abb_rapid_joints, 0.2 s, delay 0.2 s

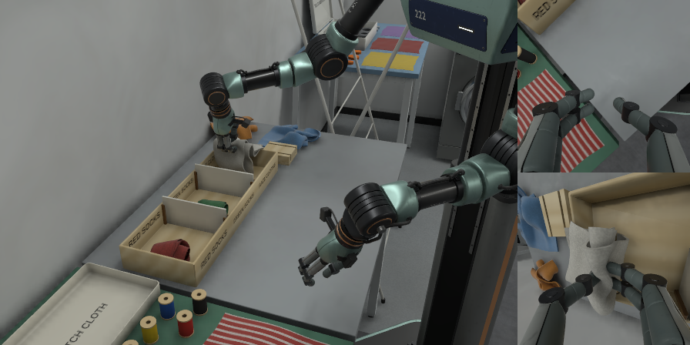R joints 17 23 64 0 -97 -57, 421 -500 114, -29 -32 -90, 61 66 -43, 6, tips 0 -11 144, 12 11 145, -12 12 145. L joints 0 -3 90 21 -81 -2, 450 120 107, 15 -41 -90, -99 -3 -15, 25, tips 0 22 146, 12 -21 147, -12 -21 147. Torso joints 940. Base. Camera 854 809 800, -32 -81 -50, -93 38 -1
T_ROB_R: MoveAbsJ [16.8,22.7,63.9,0.5,-96.7,-56.9], vmax, fine, tool0;
T_ROB_R: g_MoveTo 5.6;
T_ROB_R: Set_thumb [0.0,-11.4,144.2];
T_ROB_R: Set_index [11.5,11.0,145.1];
T_ROB_R: Set_middle [-11.5,11.7,145.3];
T_ROB_L: MoveAbsJ [-0.4,-3.3,90.2,21.5,-81.1,-2.1], vmax, fine, tool0;
T_ROB_L: g_MoveTo 25.2;
T_ROB_L: Set_thumb [0.0,21.6,145.6];
T_ROB_L: Set_index [11.5,-20.7,146.7];
T_ROB_L: Set_middle [-11.5,-20.7,146.7];
Set_torso [940.1];
Set_base [0.0,0.0,0.0];

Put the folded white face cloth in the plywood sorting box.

T_ROB_R: MoveAbsJ [18.3,21.3,59.3,4.4,-89.8,-56.5], vmax, fine, tool0;
T_ROB_R: g_MoveTo 0.0;
T_ROB_R: Set_thumb [0.0,0.9,138.8];
T_ROB_R: Set_index [11.5,1.3,141.2];
T_ROB_R: Set_middle [-11.5,2.7,142.0];
T_ROB_L: g_MoveTo 25.4;
T_ROB_L: Set_thumb [0.0,21.1,145.6];
T_ROB_L: Set_index [11.5,-20.8,146.6];
T_ROB_L: Set_middle [-11.5,-20.9,146.6];
